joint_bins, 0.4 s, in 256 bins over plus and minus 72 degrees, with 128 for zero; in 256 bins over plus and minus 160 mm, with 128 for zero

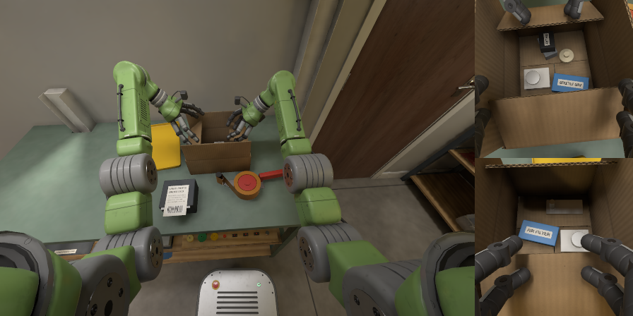R joints -6 34 53 22 89 -130 60, 631 20 1020, -5 64 -76, 100 8 0, 56, tips 19 -38 147, 18 34 146, -18 36 147, -18 -33 146. L joints 12 31 64 19 103 -151 65, 623 163 1051, 3 -59 -80, -100 3 -6, 126, tips 18 71 147, 18 -72 146, -18 -75 146, -18 76 146. Torso joints 676. Base. Head 0 52. Camera 110 1 1515, 61 0 -79, 0 -100 0

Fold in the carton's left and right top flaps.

133 128 140 120 142 121 137 67 128 136 128 128 124 128 128 123 128 128 132 128 116 144 117 129 121 107 98 255 129 129 128 128 128 128 128 128 128 128 125 128 127 128 128 128 128 128
